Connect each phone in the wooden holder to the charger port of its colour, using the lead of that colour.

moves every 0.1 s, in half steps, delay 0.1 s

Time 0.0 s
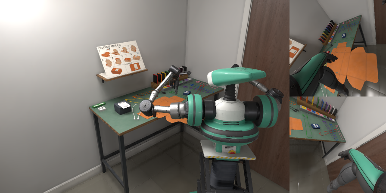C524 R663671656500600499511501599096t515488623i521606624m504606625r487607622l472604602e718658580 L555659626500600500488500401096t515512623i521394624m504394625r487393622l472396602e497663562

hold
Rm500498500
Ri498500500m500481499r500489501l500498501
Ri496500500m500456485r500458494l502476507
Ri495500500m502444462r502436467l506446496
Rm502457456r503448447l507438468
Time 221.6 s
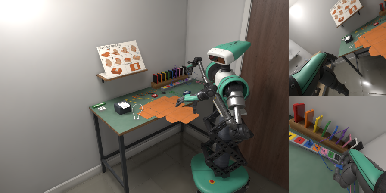C524 R609687803504600502450500587001t518535606i518559607m506545563r490543556l478542551e653696734 L560658548477596515582527450096t515512623i521394624m504394625r487393622l472396602e636686516

R434458515529486452500t500507496i501494497
R439460514530488453500t501508496i502493496
R443462512533490452500t501509496i502492496
R449464512535494454500
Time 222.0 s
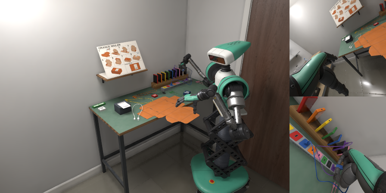C524 R597679807538589525442502582001t518536606i519559607m506545563r490543556l478542551e652682746 L560658548477596515582527450096t515512623i521394624m504394625r487393622l472396602e636686516

R454466511535496454500
R459466512535496454500t501509495
R459470514535498456500t500508496
R458478526530498463500t500507497i500493497
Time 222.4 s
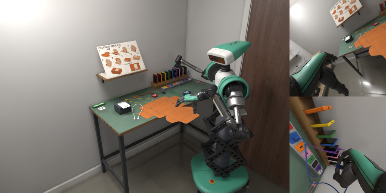C524 R588670811564562546441502580001t518536606i519559607m506545563r490543556l478542551e648666754 L560658548477596515582527450096t515512623i521394624m504394625r487393622l472396602e636686516

R459488542524498471500t500506497i500494497e462444514
R460500563515498484500t501507496i501493496e446498495
R457510578505498494500t501509495i502492496e427534480
R452522584501498498500e415532473
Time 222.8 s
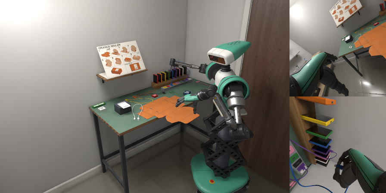C524 R581667822573542554441500581001t518536606i519559607m506545563r490543556l478542551e637662754 L560658548477596515582527450096t515512623i521394624m504394625r487393622l472396602e636686516

R449530584
R453536572
R463542550500496500500
R473542530
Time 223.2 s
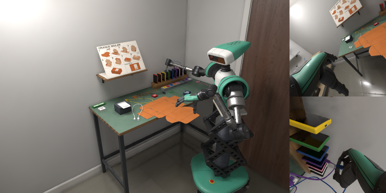C524 R572673838574541553442501581001t518536606i519559608m506545563r490543556l478542551e619663748 L560658548477596515582527450096t515512623i521394624m504394625r487393622l472396602e636686516

R481534516
R487522508
Rt500506497i500494497
Rt500503498i500497498
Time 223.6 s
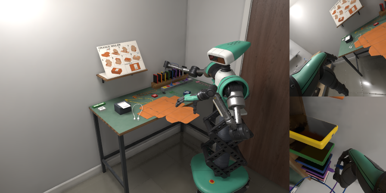C524 R569679842574541554441501580001t518536606i519559607m506545563r490543556l478542551e615662746 L560658548477596515582527450096t515512623i521394624m504394625r487393622l472396602e636686516

hold
R498500499t500504498r500500501l500500501
hold
hold
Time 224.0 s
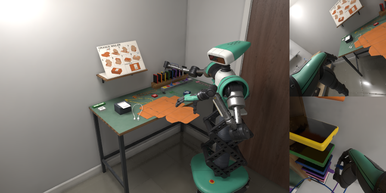C524 R569679842573541554440500580001t518535606i519560607m506545563r490543556l478542551e615662746 L560658548477596515582527450096t515512623i521394624m504394625r487393622l472396602e636686516

hold
R504510501502486511500
R510518500504472521500i500496499e607522541
R508516499505474516500t500506497i500495498e592508534
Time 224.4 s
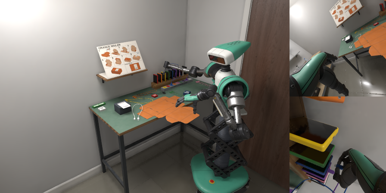C524 R569681842568544559435497576001t518536606i519560607m506545563r490543557l478542552e626665750 L560658548477596515582527450096t515512623i521394624m504394625r487393622l472396602e636686516

R502512497t501507497i501494498r500500499
R497512498500498503500l500500499
R497510498t501504498i501496498
R498508499t500504498
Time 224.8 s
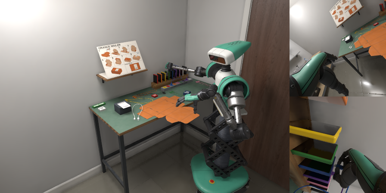C524 R569684842560546565429492570001t518536606i519560608m506545563r490543556l478542551e631666751 L560658548477596515582527450096t515512623i521394624m504394625r487393622l472396602e637686516

R502506501t500505498i500495498
R503506502t501506497i501494498l501500500
R503504502t501507496i501493497
Rt501508496i501492496
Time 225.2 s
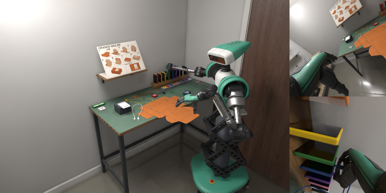C524 R569685842560546565430491570001t517536606i518560608m506545563r490543556l478542551e631666751 L560658548477596515582527450096t515512623i521394624m504394625r487393622l472396602e637686516

R497504498t501509495i501491495
R498504499t502510495i502490495
R503504502
R502502504
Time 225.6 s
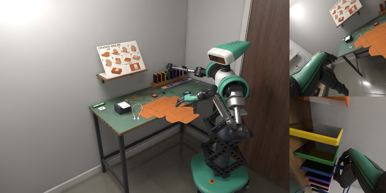C524 R569685841560546565430491571001t517536606i518560607m506545563r490543556l478542551e631666751 L560658548477596515582527450096t515512623i521394624m504394625r487393622l472396602e636686516

R499502502
hold
hold
hold
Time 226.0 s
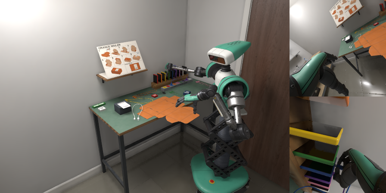C524 R569685842560546565430492571001t518536606i518559607m506545563r490543556l478542551e630666751 L560658548477596515582527450096t515512623i521394624m504394625r487393622l472396602e636686516

hold
hold
R500506500502500501500t501513493i502488494
R500506500503500502500t502519488i504483489
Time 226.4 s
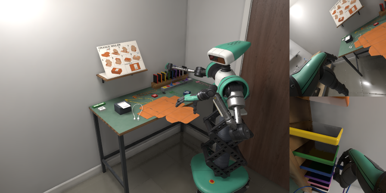C524 R569685842560546565430491570001t518536606i518559607m506545563r490543556l478542551e631666751 L560658548477596515582527450096t515512623i521394624m504394625r487393622l472396602e636686516

R502508501505500504500t502520487i504482488
R499510502505500504500i504481488
R499512502
hold
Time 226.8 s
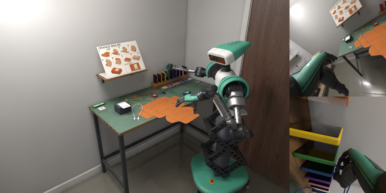C524 R569685842559546567430487570001t518536606i518559607m506545563r490543556l478542551e632666751 L560658548477596515582528450096t515512623i521394624m504394625r487393622l472396602e637686516

hold
hold
hold
hold
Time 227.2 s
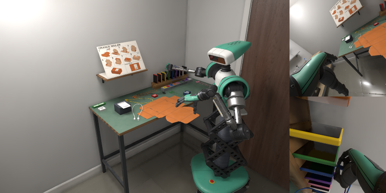C524 R569685842559546567430487570001t517536606i518559608m506545563r490543556l478542551e632666751 L560658548477596515582527450096t515512623i521394624m504394625r487393622l472396602e637686516

R498512503497500498500t505524483i505477483
Rt505525482i505476482
R498514503495500496500
R498516503495500496500t505526481
R498518503
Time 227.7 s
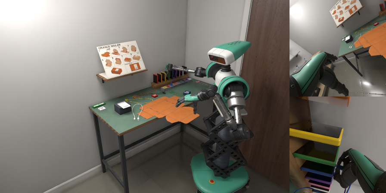C524 R569685842559546566430489571001t517536606i518559607m506545563r490543556l478542551e630666751 L561658548477596515582528450096t515512623i521394624m504394625r487393622l472396602e637686516

R498520503
hold
hold
R498514503495502496500t505524483i505477484
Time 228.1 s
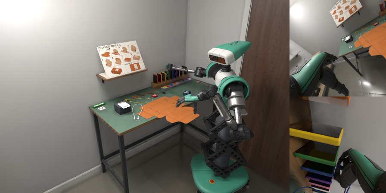C524 R569685842559546566430489571001t517536606i518559607m506545563r490543556l478542551e630666751 L561658548477596515582528450096t515512623i521394624m504394625r487393622l472396602e637686516

R498510503492506494500t504522485i504479486
R499506502492510494500t504520487i504481488
R500504500492510494500t504519488i504482489
R502502501t503518489i503483490
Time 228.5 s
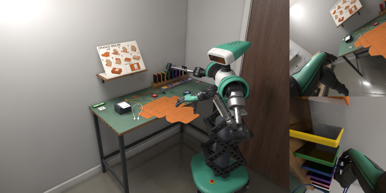C524 R569685842564548560434495575001t517536606i518559608m506545563r490543556l478542551e625666749 L560658548477596515582527450096t515512623i521394624m504394625r487393622l472396602e636686516

R502502501500502497500t503517489
R502504501501506498500i503484490
R498504499500508500500t503516490
R498504499498500499500
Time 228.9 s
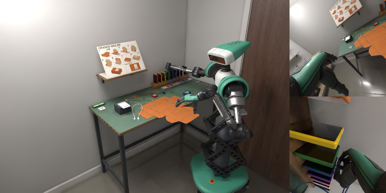C524 R569685841567547558437496577001t517536606i520559608m506545563r490543556l478542551e623665748 L560658548477596515582527450096t515512623i521394624m504394625r487393622l472396602e636686516

R502504501500492497500i502484491
R502504501t503516491
R500504500500500500500i502485491
hold
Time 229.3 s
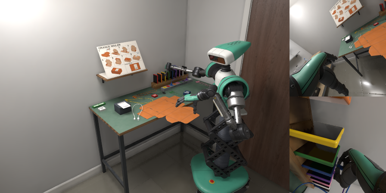C524 R569685842565547559434496575001t517536606i518559608m506545563r490543556l478542551e624666749 L561658548477596515582527450096t515512623i521394624m504394625r487393622l472396602e636686516

hold
hold
hold
hold
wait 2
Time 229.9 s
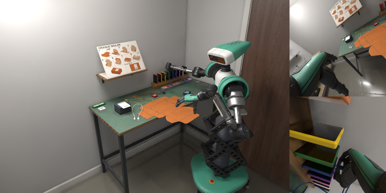C524 R569685841565547559435496575001t517536606i518559608m506545563r490543556l478542551e624666749 L560658548477596515582527450096t515512623i521394624m504394625r487393622l472396602e636686516

hold
R500504500498500499500
R501504498497500498500
R501504498495500496500
R501504498495500496500
hold
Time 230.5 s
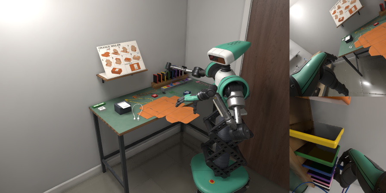C524 R569685841566547558434499576000t518537606i518559608m506545563r490543556l478542551e624665749 L560658548477596515582527450096t515512623i521394624m504394625r487393622l472396602e637686516

hold
hold
R501502498
R501500498
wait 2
R500500500
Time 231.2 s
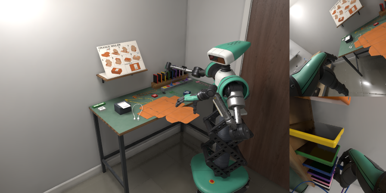C524 R569685841566548558435500576000t518536606i518559608m506545563r490543556l478542551e624665749 L560658548477596515582527450096t515512623i521394624m504394625r487393622l472396602e636686516

hold
R498498499
Rt502511494i503488494m500501499
Rt501506497i501493496
Rt501507496i501492495
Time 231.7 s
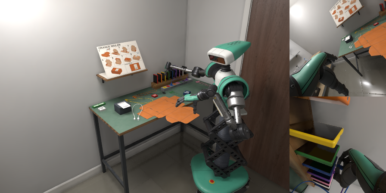C524 R569684841566548558435499576001t518536606i520559608m506545562r490543556l478542551e623665749 L560658548477596515582527450096t515512623i521394624m504394625r487393622l472396602e636686516

R500502500t502509495i500490494
Rt501507497i501493497
hold
Rt501509496i501492496
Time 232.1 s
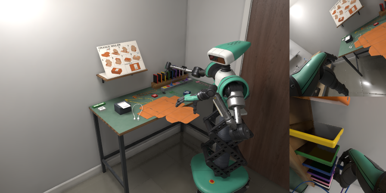C524 R569685841566547558434500576001t518536606i518559608m506546562r490543556l478542551e623665749 L560658548477596515582527450096t515512623i521394624m504394625r487393622l472396602e636686516

Rt501508496
Rt501507496i501493496
Rt501507497
hold
R500500497
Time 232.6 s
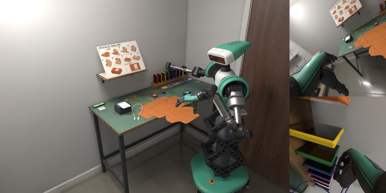C524 R569685841566547558434500576001t518536606i518559608m506546562r490543556l478542551e623665749 L560658548477596515582527450096t515512623i521394624m504394625r487393622l472396602e636686516

hold
Rt502508496i502492496
Rt502509495i502491495
Rt502511494i502489494m500500501
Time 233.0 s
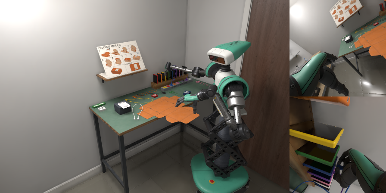C524 R569685841566547558435500576001t518536606i519559608m506546562r490543556l478542551e624665749 L560658548477596515582527450096t515512623i521394624m504394625r487393622l472396602e636686516

Rt502513493i502488493
Rt502514492i503486492
Rt502513493i503488493
Rt501512494
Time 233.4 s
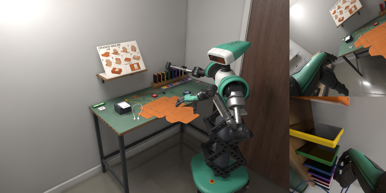C524 R569685841566547558435500576001t518536606i518559607m506546563r490543556l478542551e624665749 L560658548477596515582527450096t515512623i521394624m504394625r487393622l472396602e636686516

R499498502498500499500t501510495i502490495m500500499
R499498502t501511494i499488493
R499496504498500499500t502507497i498492496
R501498506498500499500i501493496
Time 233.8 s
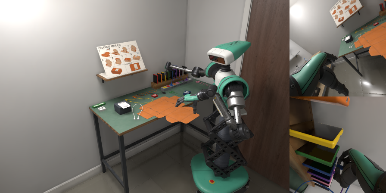C524 R569684841567548557435501576001t518536606i518559608m506546562r490543556l478542551e623665749 L560658548477596515582527450096t515512623i521394624m504394625r487393622l472396602e636686516

R499500504
R500504503
R502504501
hold
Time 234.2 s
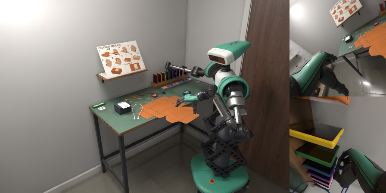C524 R569685842567548557434501576001t518536606i519559607m506546562r490543556l478542551e622665748 L560658548477596515582527450096t515512623i521394624m504394625r487393622l472396602e636686516

Rt501509496i501492496
R500502500t501510495i501490495m500500501
R500504500t501512494i501489494
R500506500t501514492i502487493
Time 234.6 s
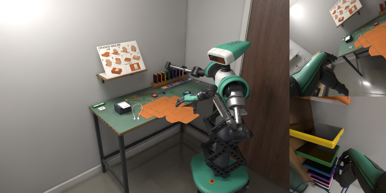C524 R569685842567548557435501576001t518536606i518559607m506546563r490543556l478542551e622665748 L560658548477596515582527450096t515512623i521394624m504394625r487393622l472396602e636686516

Rt502515491i503486492
Ri503485491
Rt502516491
hold
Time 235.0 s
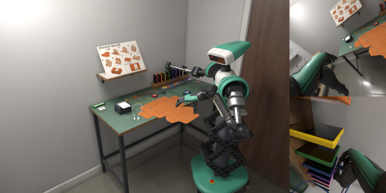C524 R569685842567548557434501576001t518536606i519559608m506546563r490543556l478542551e622665748 L560658548477596515582527450096t515512623i521394624m504394625r487393622l472396602e637686516

hold
hold
hold
hold
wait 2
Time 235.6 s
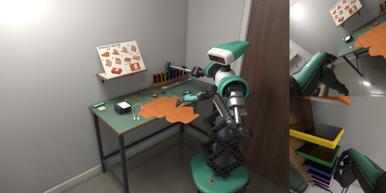C524 R569685842567548557435501576001t517536606i520559608m506546563r490543556l478542551e622665748 L560658548477596515582527450096t515512623i521394624m504394625r487393622l472396602e637686516

hold
hold
R502506501t504518488i503482488
R502508501502500501500t505525483i504477483
R500510500t505526481i505476482
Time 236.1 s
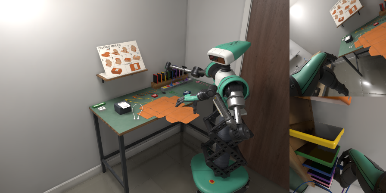C524 R569685842566548557435500576000t518537606i518559607m506546563r490543556l478542551e622665748 L560658548477596515582527450096t515512623i521394624m504394625r487393622l472396602e636686516

R500512500502500501500t504525483
R500514500t504524483
R500516500
R499518502
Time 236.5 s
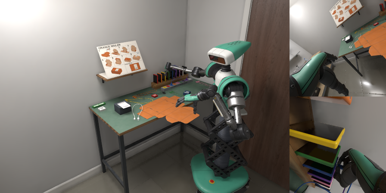C524 R569686842566548558435499576000t518539604i518560607m506546563r490543556l478542551e623665749 L560658548477596515582528450096t515512623i521394624m504394625r487393622l472396602e637686516

R499518502
Rt505522486
Rt505523485
hold
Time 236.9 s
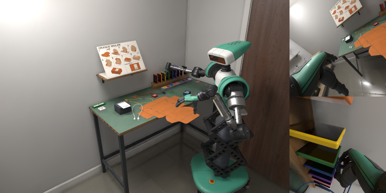C524 R569686842566548558435499576000t516539604i518560607m506546563r490543556l478542551e623665748 L561658548477596515582528450096t515512623i521394624m504394625r487393622l472396602e637686516

hold
R500512500t505520487i505478485m500499501r500500501l500500501
R500508500t503510494i503487492m500499504r500499502l500500503
R502506501t502497501i501498499m500500506r500499505l501498506
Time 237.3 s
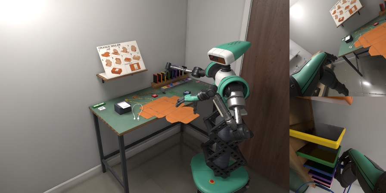C524 R569686842566548558435499576000t517539604i519560608m506545564r490543557l478542552e623665749 L560658548477596515582527450096t515512623i521394624m504394625r487393622l472396602e637686516

R500506500t501493502i499503500m500498508r500498505l501497507
R498508499t501492503m500499508
R500502500t501494502i498503501r500500502
R500500500t501495502i498503501r500500502l500500502
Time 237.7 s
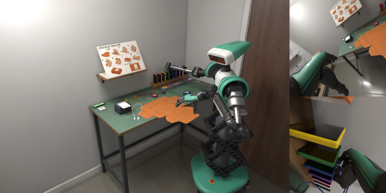C524 R569686842566548558435499576006t517532606i518562607m506543574r490541562l479539558e623665749 L560658548477596515582527450096t515512623i521394624m504394625r487393622l472396602e636686516

hold
Ri500499500r500500502
R500500500t501502499i500497499r500499502
Rt501506498i501494498m500500498r500499500l500500498
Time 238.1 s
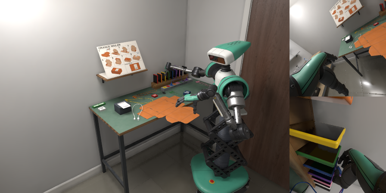C524 R569686842566548558435500576008t517530607i518563608m506543574r490541564l479539560e623665749 L560658548477596515582527450096t515512623i521394624m504394625r487393622l472396602e636686516

Rt501509496i501492496m500500497r500500497l501500497
Rt501500500i500501500m500500501r500500501l501500500
Rm500500502
Rt500496502r500500502l500500502
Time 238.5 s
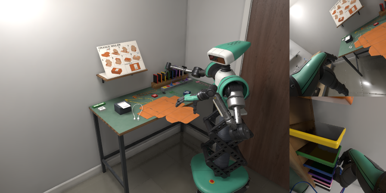C524 R569686842566548558434500576003t518534605i518561607m506543574r491540565l479539559e623665749 L560658548477596515582527450096t515512623i521394624m504394625r487393622l472396602e636686516

Rt500497502r500500501
hold
hold
Rt500498501
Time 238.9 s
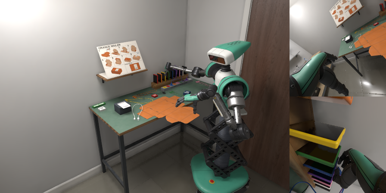C524 R569686842566548558434500576006t517532606i518562607m506543574r491540565l479539560e623665749 L560658548477596515582527450096t515512623i521394624m504394625r487393622l472396602e636686516

hold
hold
Rt501499501
hold
hold
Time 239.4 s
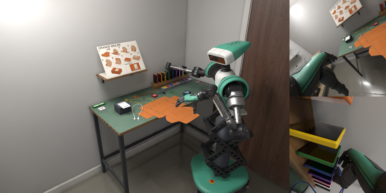C524 R569686842566548558435500576007t517531607i518562607m506543574r491540565l479539560e623665749 L560658548477596515582527450096t515512623i521394624m504394625r487393622l472396602e636686516

R500496500499502502500t501497500i499503500
R501492498498504506500t501491500i499507500
R503490500497504508500t500492500
R503490500497506508500t499496499
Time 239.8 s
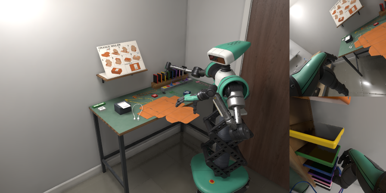C524 R569685841566550556436499577014t518526607i517567607m506543574r491540565l479539560e623665749 L560658548477596515582527450096t515512623i521394624m504394625r487393622l472396602e636686516

R502490501493510512500
R502492501488514519500
R503492502488518523500
R504494501488518523500
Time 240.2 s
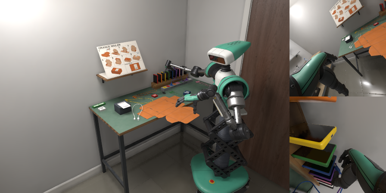C524 R570684841564560547443497582017t517524606i517569607m506543574r491540565l479539560e619662748 L560658548477596515582527450096t515512623i521394624m504394625r487393622l472396602e636686516

R504494501488518523500
R506494502488518523500
R503494502488518523500
R503494502486518525500
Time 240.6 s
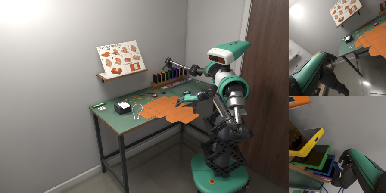C524 R571683841558575533455496589017t517524606i517569607m506543574r491540565l479539560e615658747 L560658548477596515582527450096t515512623i521394624m504394625r487393622l472396602e636686516

R503492502486518525500
R506492502488518523500
R505492504488518523500
R503494502489518522500
